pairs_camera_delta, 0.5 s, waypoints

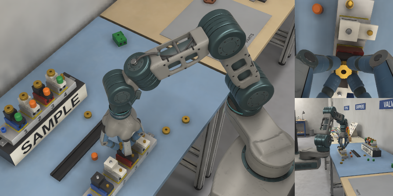R -73 140 1238, 0 64 77, 30 73 -61, 21, tips 0 -20 156, 20 0 156, 0 20 156, -20 0 156. Base. Camera 1149, 0 -64 -77

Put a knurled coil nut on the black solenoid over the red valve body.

position x=-1 y=+1 z=+1 rotation rx=+0.3 ry=+44.2 rz=+53.1 grip=-15 thumb thumb_x=+0 thumb_y=+7 thumb_z=-2 index index_x=-12 index_y=-2 index_z=-6 middle middle_x=-1 middle_y=-13 middle_z=-6 ring ring_x=+13 ring_y=-2 ring_z=-6 | base forward=+0 left=+0 turn_left=+0.0
